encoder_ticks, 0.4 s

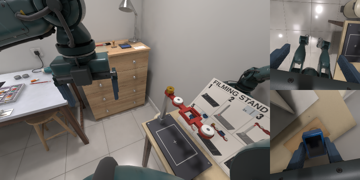R joints -54 123 -9 63 -22 49 -116, 404 -634 876, 8 4 -100, 97 -24 6, 42. L joints 106 24 -77 109 -69 103 -90, 350 45 1126, 0 0 -100, 0 -100 0, 110. Torso joints 399. Base. Camera 112 -19 1337, 75 -17 -64, -22 -97 0
1439,3451,1942,2763,1799,2605,729,42,3256,2318,1172,3291,1262,3219,1020,110,399,0,0,2048

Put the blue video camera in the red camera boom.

1588,3522,1802,2823,1857,2645,901,32,3257,2318,1173,3292,1263,3219,1020,110,399,0,0,2048
